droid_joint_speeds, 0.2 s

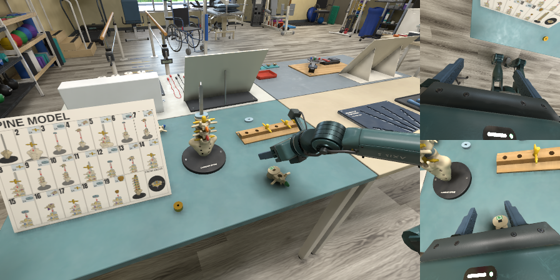R joints 74 81 -93 112 -123 35 34, 506 -363 101, 67 15 -73, 23 -97 1, 62. L joints 148 60 -117 108 -57 106 -135, 361 299 380, 0 0 -100, 0 -100 0, 110. Torso joints 324. Base. Head -18 38. Camera 111 -27 525, 75 -24 -62, -31 -95 0

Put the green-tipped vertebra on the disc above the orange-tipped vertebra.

[-0.24, 0.07, -0.12, -0.19, 0.03, -0.42, -0.22, 0.43, 0.00, 0.00, 0.00, 0.00, 0.00, 0.00, 0.00, 0.00, 0.000, 0.000, 0.000, 0.00, 0.00, 0.00]
